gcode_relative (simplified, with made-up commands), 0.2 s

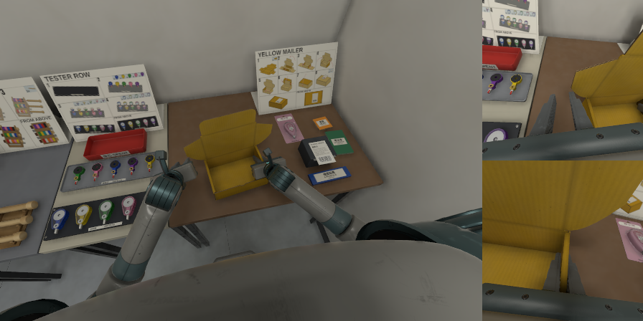R 569 -183 22, 76 9 -64, 12 -99 1, 9. L 532 121 137, 74 -6 -67, 10 -98 19, 30. Base. Head -12 58. Camera 118 -13 764, 52 -11 -85, -21 -98 0

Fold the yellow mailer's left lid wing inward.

T1 G91 G1 X-0.1 Y0.5 Z0.2 A0.0 B0.0 C0.0 S4.3
T2 G91 G1 X29.5 Y10.5 Z5.6 A-0.4 B-0.1 C0.0 S29.6
